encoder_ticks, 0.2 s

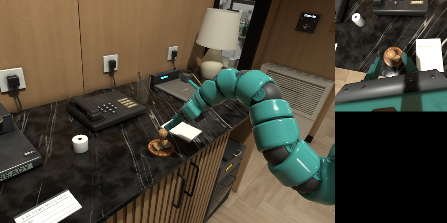R joints -18 8 -29 34 -57 -34 141, 630 3 120, 57 19 -80, 33 -94 0, 56. Torso joints 764. Camera 249 508 506, 55 -68 -48, -73 -67 12
1840,2138,1719,2433,1399,1661,3654,56,764

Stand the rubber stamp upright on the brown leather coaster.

1787,2161,1708,2454,1291,1641,3593,75,764
